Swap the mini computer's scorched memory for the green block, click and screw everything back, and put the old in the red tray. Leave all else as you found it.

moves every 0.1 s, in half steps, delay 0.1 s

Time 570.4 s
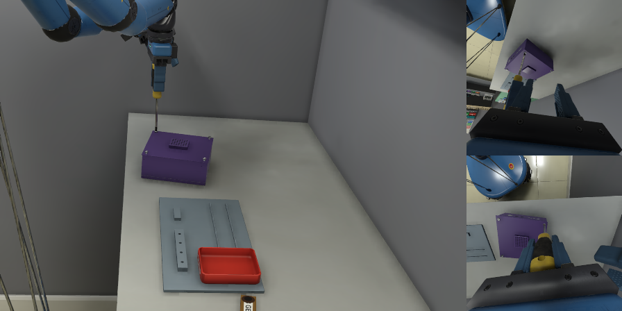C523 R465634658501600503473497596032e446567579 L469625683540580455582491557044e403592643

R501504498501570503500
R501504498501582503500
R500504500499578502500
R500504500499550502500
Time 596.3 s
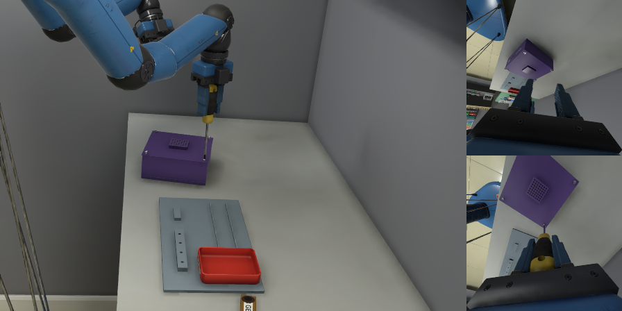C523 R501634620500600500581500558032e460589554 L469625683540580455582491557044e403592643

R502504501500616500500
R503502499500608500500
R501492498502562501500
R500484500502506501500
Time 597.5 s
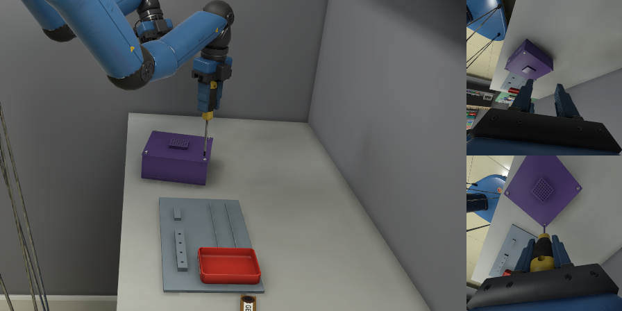C523 R501632620500600500556500583032e460590553 L469625683540580455582491557044e403592643

R500498496500382500500
R500500496500382500500
R502500496500382500500
R502500496500382500500
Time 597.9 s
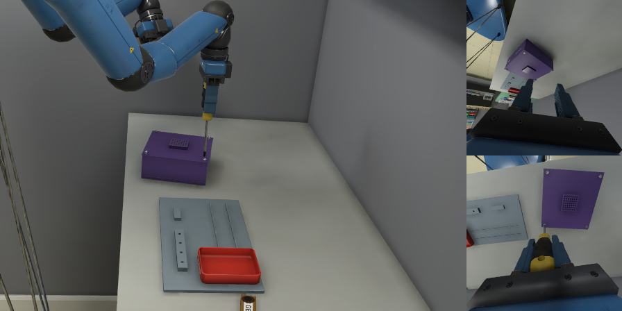C523 R501632619500600500470500595032e460590553 L469625683540580455582491557044e403592643

R503498497500382500500
R503500497500388500500
R501510498500426500500
R498518499500474500500
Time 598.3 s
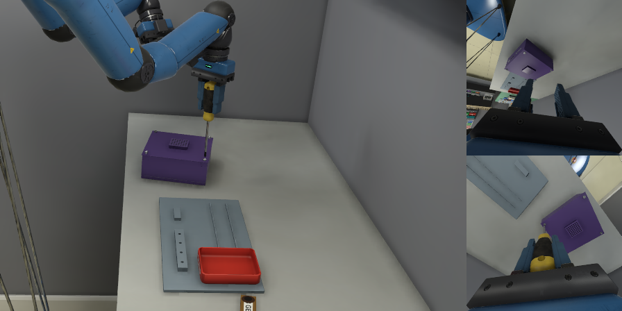C523 R502632619500600500408500538032e460590553 L469625683540580455582491557044e403592643

R497512501500534500500
R496504498500584500500
R496502500500606500500
R497502501499610502500
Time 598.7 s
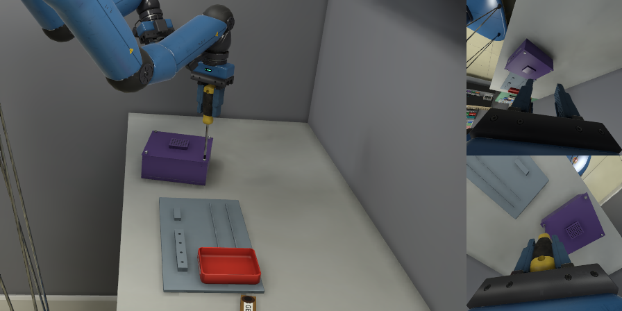C523 R502634619500600500416500554032e460591552 L469625683540580455582491557044e403592643

R497502501499610502500
R497502501499608502500
R498504504499610502500
R499504502500610500500
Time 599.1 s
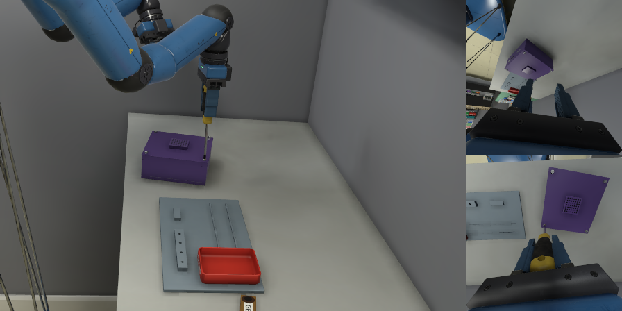C523 R501634619500600500482500598032e459590553 L469625683540580455582491557044e403592643

R499504502500612500500
R499504502499606502500
R499504502499566502500
R500504500499526502500
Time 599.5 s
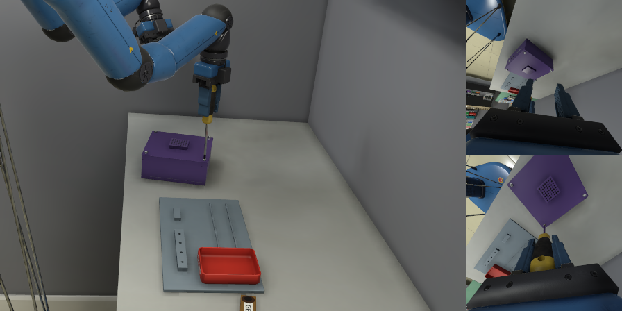C523 R501634620500600500557500582032e460590553 L469625683540580455582491557044e403592643

hold
hold
R498486499500496500500
R498472499502480501500
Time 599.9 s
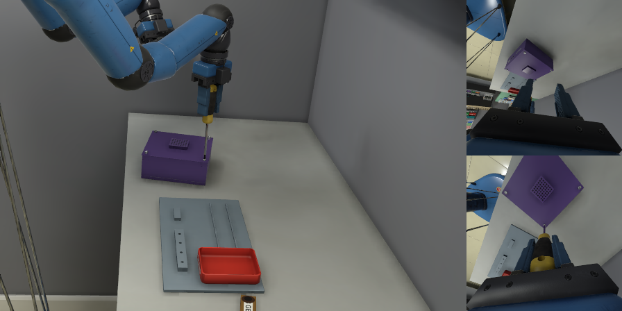C523 R501634620500600500565500576032e460590553 L469625683540580455582491557044e403592643

R499466502502444501500
R498474506503410497500
R496486514504396495500
R498496525502394494500
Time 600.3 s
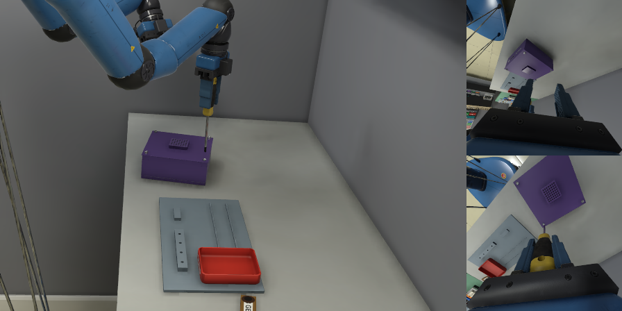C523 R501629621500600502530498595032e460589554 L469625683540580455582491557044e403592643

R499498537502394494500
R501500544502396494500
R502500551503396493500
R501500553504394491500
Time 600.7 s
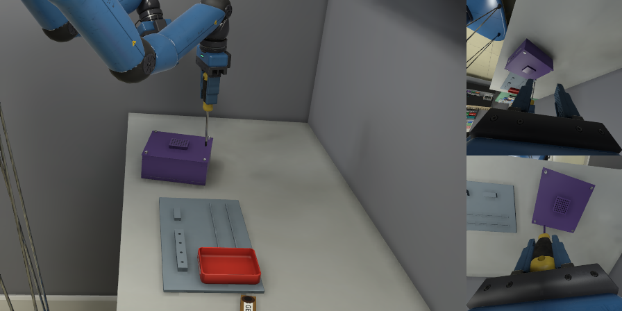C523 R501628628502600505453497588032e460586558 L469625683540580455582491557044e403592643

R501498553502394490500
R503498554500396489500
R501498553501394487500
R501498548501394487500
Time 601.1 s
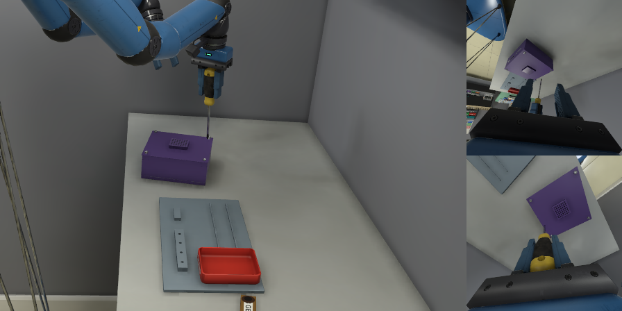C523 R501628640504600508404501527032e462578565 L469625683540580455582491557044e403592643

R501498542501396487500
R502498536499396487500
R500500524498396484500
R501498513500402485500
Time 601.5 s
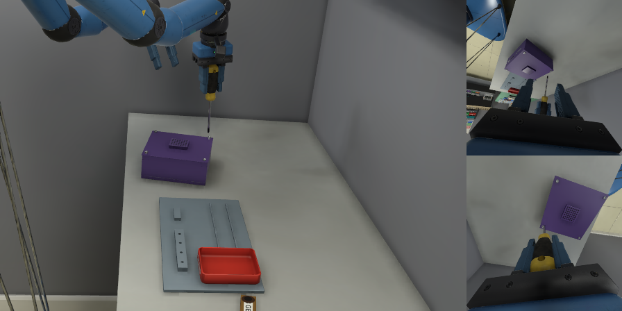C523 R502629650505599512414510450032e463570571 L469625683540580455582491557044e403592643

R500498504499440491500
R500498500500480496500
hold
R498500499500500500500
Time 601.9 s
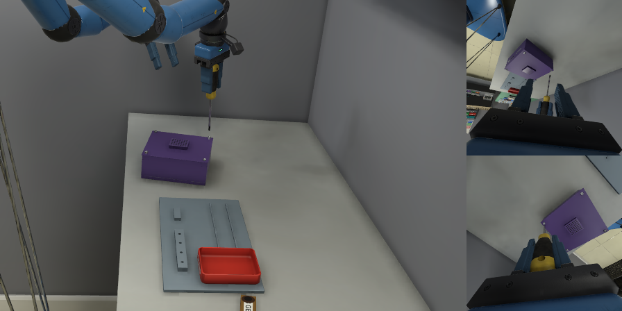C523 R502628652507599514447515417032e462570572 L469625683540580455582491557044e403592643

hold
hold
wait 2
R502510501
R503522503
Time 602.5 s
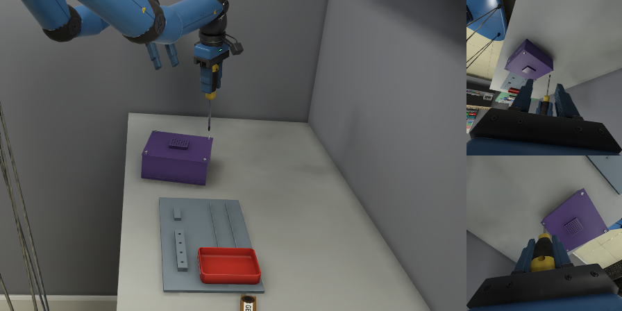C523 R502629652507599514447515417032e462570572 L469625683540580455582491557044e403592643

R505524504
R503522503502508501500
R500512500503548508500
R497504497506584511500
